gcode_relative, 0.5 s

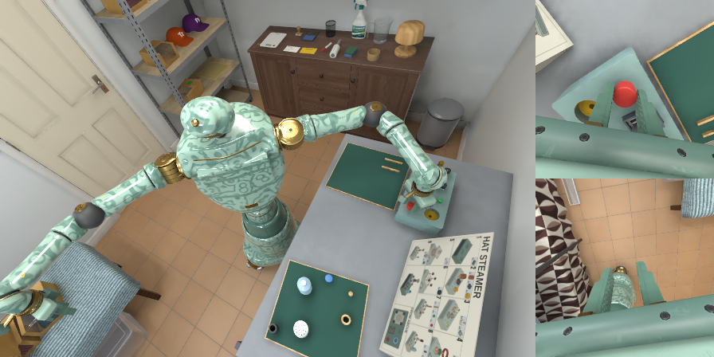R 461 -645 277, 0 -1 -100, -57 -82 0, 32. L 344 627 109, 0 0 -100, -100 -6 0, 29. Base. Camera 721 163 1072, -58 -5 -81, 18 96 -19

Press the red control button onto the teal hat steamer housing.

T2 G91 G1 X-1.4 Y-1.2 Z-8.7 A0.0 B0.0 C0.0 S19.8
